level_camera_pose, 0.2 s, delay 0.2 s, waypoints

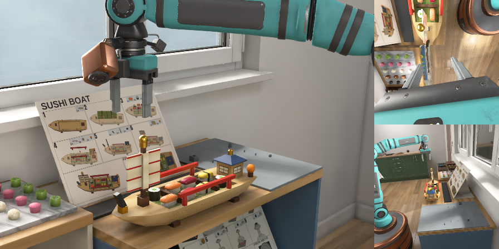R -116 283 1200, 1 100 1, 86 0 -50, 70. Camera 596, 1 25 97, 100 -2 0
R471571550501600501586500450070

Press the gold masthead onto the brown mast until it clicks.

R480577559500600500586499450031
